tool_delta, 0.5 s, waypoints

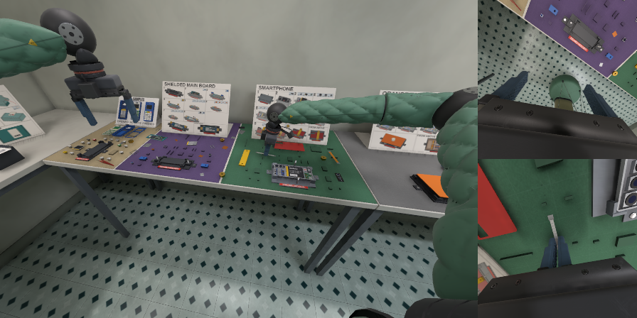R 139 470 654, -12 99 2, -18 0 -98, 5. L -385 208 463, 0 100 0, 98 0 17, 110. Base. Camera 486, 0 62 79, 100 0 0

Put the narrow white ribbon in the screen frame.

R500501493500500500501 L500500500500500500500 B500500500
